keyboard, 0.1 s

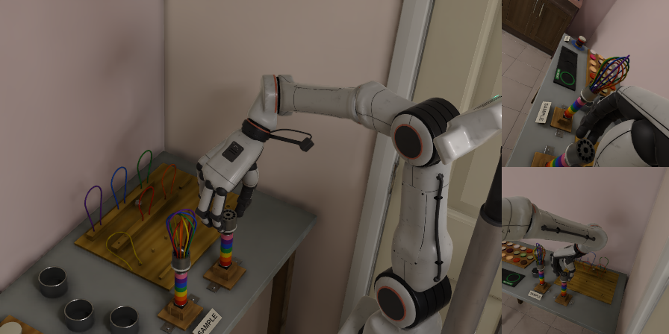R 26 1216 1330, -1 100 2, -74 0 -68, 41, tips 21 36 176, 34 98 178, 9 97 177, -14 57 94, -30 56 85. Base. Camera 1395, 4 63 78, 100 -6 0

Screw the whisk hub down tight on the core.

> a1 w1 q8 x1 thumb 1 1 0 index 0 -2 0 middle 0 -2 0
